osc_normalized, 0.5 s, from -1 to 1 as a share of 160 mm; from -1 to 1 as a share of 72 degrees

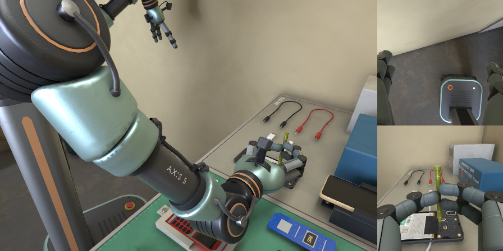R 331 -481 88, 97 26 0, 26 -97 2, 0, tips 0 -10 130, 12 6 131, -12 7 131. L 440 241 161, 37 0 -93, 0 -100 0, 126, tips 0 75 145, 12 -74 147, -12 -74 147. Base. Camera -73 -733 398, 47 72 -51, 84 -54 0

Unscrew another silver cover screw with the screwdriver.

[-0.021, -0.023, 0.005, 0.001, -0.003, -0.605, 1.00, 0.000, 0.000, 0.000, 0.000, 0.000, 0.000, 0.000, 0.000, 0.000, -0.005, 0.004, 0.001, 0.000, 0.000, 0.000, -1.00, 0.000, 0.000, 0.000, 0.000, 0.000, 0.000, 0.000, 0.000, 0.000, 0.000, 0.000, 0.000]
